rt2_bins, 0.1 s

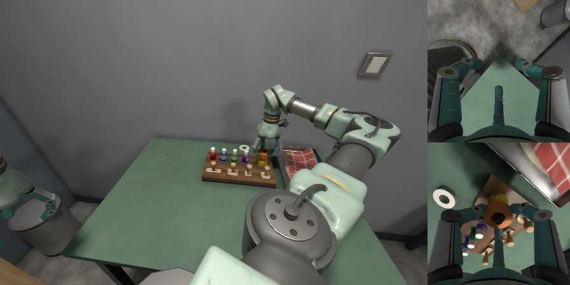R 160 -682 90, -1 1 -100, -45 89 1, 46, tips 0 -31 146, 27 14 146, -27 15 146. L 532 -41 183, 16 13 -98, 98 6 17, 67, tips 0 41 146, 36 -21 147, -36 -21 146. Base. Head -60 34. Camera 68 -80 531, 41 -71 -57, -87 -50 0

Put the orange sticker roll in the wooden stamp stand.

0 128 128 125 128 128 128 200 128 128 128 128 128 128 128 128 128 128 128 128 128 128 128 135 128 128 128 128 128 128 128 128 128 128 128 128 128 128
